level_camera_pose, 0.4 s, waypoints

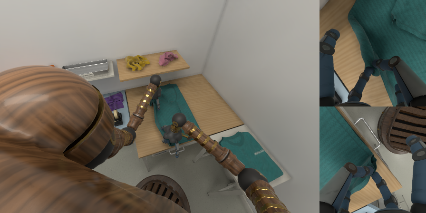R 69 848 330, -14 99 -5, -89 -15 -43, 0, tips 0 -10 174, 116 0 177, 0 8 173, -115 0 177. L -63 810 718, -12 96 25, 88 -2 48, 1, tips 0 12 176, 116 0 177, 0 -9 174, -115 0 177. Base. Head 35 52. Camera 1699, 0 79 61, 100 0 0
R517712333486599495411485457000t500500500i500500500m500500500r500500500 L484703430488596525588498548001t500500500i500500500m500500500r500500500 B500500500 E500500

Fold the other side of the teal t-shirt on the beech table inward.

R525708334479597493408478467000t500517488m500475481 L494699433491596527593499536000t500494496m500508495r499500500
